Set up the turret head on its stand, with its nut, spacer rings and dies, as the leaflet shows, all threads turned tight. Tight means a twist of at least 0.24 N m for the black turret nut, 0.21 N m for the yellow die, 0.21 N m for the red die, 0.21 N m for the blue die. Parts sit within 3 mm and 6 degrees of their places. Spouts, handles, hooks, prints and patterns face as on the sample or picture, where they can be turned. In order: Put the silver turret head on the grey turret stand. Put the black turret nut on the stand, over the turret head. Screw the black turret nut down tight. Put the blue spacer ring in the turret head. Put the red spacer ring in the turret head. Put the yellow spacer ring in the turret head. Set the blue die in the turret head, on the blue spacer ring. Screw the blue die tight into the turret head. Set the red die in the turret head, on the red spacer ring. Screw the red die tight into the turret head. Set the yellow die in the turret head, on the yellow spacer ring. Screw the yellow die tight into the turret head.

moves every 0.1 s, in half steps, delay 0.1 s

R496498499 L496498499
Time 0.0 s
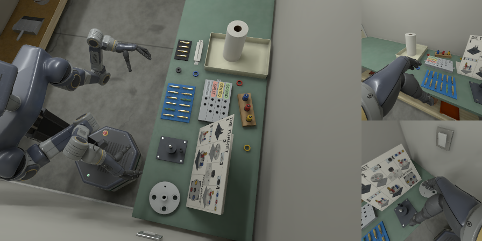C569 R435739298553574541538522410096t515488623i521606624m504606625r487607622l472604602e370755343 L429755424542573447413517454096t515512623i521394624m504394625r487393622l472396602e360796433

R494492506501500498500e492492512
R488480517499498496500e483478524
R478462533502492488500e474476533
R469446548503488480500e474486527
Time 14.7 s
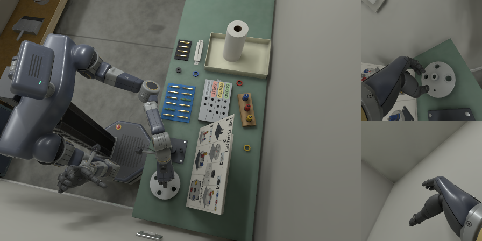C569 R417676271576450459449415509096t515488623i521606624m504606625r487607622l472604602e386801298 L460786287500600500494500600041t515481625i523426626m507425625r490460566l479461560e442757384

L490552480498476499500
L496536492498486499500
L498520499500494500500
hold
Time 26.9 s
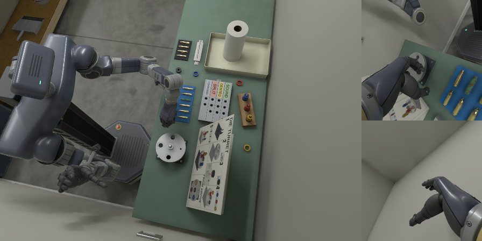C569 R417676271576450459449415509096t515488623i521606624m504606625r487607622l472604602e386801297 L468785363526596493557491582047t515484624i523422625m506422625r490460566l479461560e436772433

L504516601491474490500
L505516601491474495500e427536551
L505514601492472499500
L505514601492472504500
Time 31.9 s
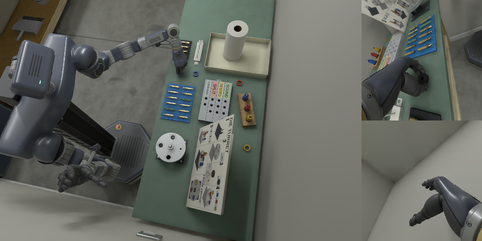C569 R417676271576450459449415509096t515488623i521606624m504606625r487607622l472604602e386801297 L475813450500600500476500597027t515472624i524430625m506430625r490458557l478459551e400780464

L496492499
L497478497
L496462482500494494500
L493450458501486485500e476514496
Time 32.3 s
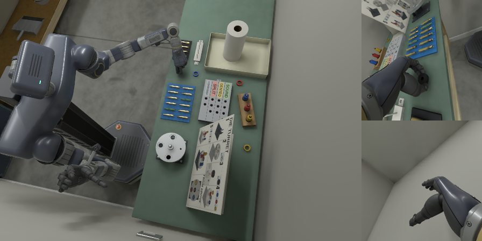C569 R417676271576450459449415510096t515488623i521606624m504606625r487607622l472604602e386801297 L475809450500600500475500597027t515472624i523431625m506430625r490458556l478458551e400779464

L489448435501480479500
L486454413500478477500
L486464398500476477500
L488472394499476478500
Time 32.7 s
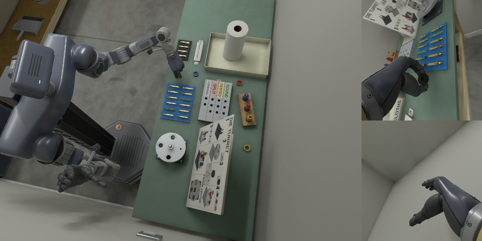C569 R417676271576450459449415510096t515488623i521606624m504606625r487607622l472604602e386801298 L473799434516599502461505592027t515472624i523431625m506430625r490458556l478458551e393786460

L488478394496476482500e478542452
L486480392493478483500e483538452
L486478392493478485500e492534451
L488478394494476487500e502526452
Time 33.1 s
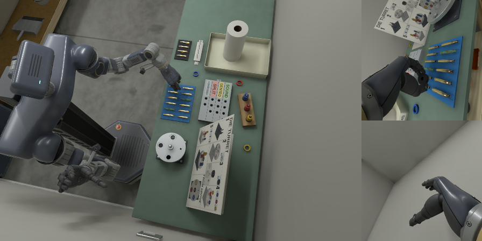C569 R417676271576450459449415509096t515488623i521606624m504606625r487607622l472604602e386801298 L472794410529596503446514583027t515472624i523431625m506430625r490458556l478458551e388796449

L488480394492476491500e516518461
L488482394491476495500
L489480395492476499500t502483495i499508498m500509496r500499500
L491480396490478503500t503480494i499509498m499511496
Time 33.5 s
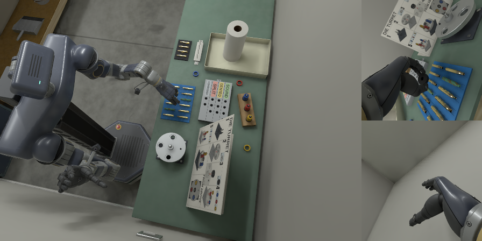C569 R417676271576450459449415509096t515488623i521606624m504606625r487607622l472604602e386801298 L470790387533594504432521571027t515472624i523431625m506430625r490458556l478458551e392800440

L491480396491476508500t503478493i499510498m499512496
L491480396490476509500t502477492i499511497
L491480396490476511500t502476492i499512497m500513496
L492480394490476516500t501477492m500512496e598452424
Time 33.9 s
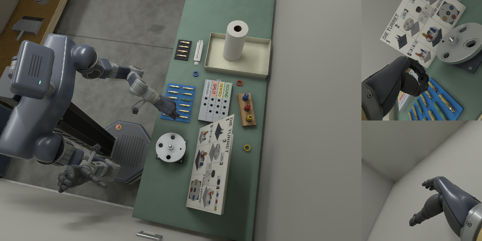C569 R417676271576450459449415509096t515488623i521606624m504606625r487607622l472604602e386801298 L468786363527596503420521556026t516472624i524431625m506430625r490457556l478458551e412795432

L492480394492476518500e587446412
L492484394493476521500t501478493i498510498e569448399
L491490397493476521500t501480494m500511496e546454397
L492498406495478521500i498509498e527460408
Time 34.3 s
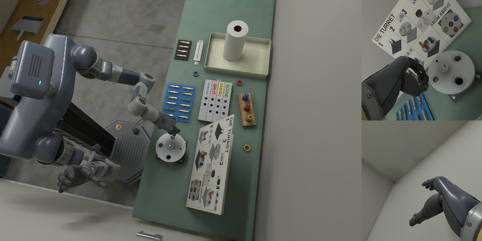C569 R417676271576450459449415509096t515488623i521606624m504606625r487607622l472604602e386801298 L467783340512599502408510538027t516472624i524431625m506430625r490457556l478458551e431784413

L493508428496484518500t501482495m500510497
L495516458497490509500t501486496i499506498m500508497
L497514484499496504500t501488497i500505499m500506498
L499506497t500489497i500504499
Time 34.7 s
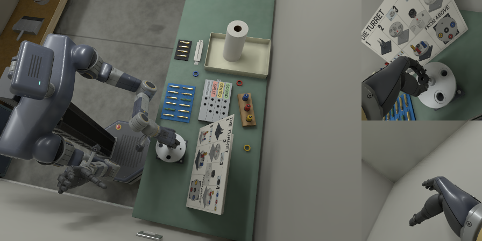C569 R417676270576450459449415509096t515488623i521606624m504606625r487607622l472604602e386801298 L466785326500600501404500528027t516473624i523431625m506430625r490457556l478458551e434778398

L499500502498500499500t500488497i499505499
Li499506499m500507498
Lt501487497
L497500501
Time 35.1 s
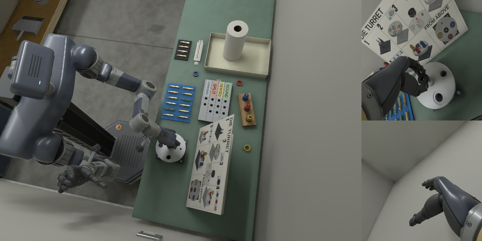C569 R417676271576450459449415509096t515488623i521606624m504606625r487607622l472604602e385801298 L466785326500600500404500527028t515473624i523431625m506430625r490457556l478458551e434779397

hold
L499500504
hold
L497500503
Lt500488497i499505499
